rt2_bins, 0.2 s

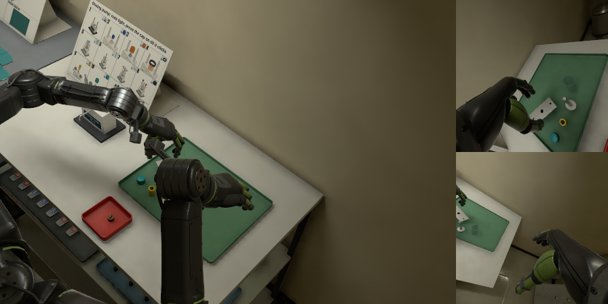R 418 -326 1227, 0 0 -100, 100 0 0, 96, tips 15 -12 123, 21 106 124, 4 106 125, -13 107 122, -28 104 102. L 557 43 974, 0 0 -100, -91 43 1, 58, tips 15 -10 125, 24 -84 126, 7 -83 125, -10 -40 66, -22 -39 59. Base. Camera 9 -709 2017, 50 46 -74, 75 -65 11

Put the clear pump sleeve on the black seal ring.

0 128 128 128 128 128 128 0 128 128 128 128 128 128 128 128 128 128 128 128 128 128 128 128 91 114 127 128 130 100 128 128 128 128 128 128 128 128 128 128 128 128 128 128 128 128 128 128
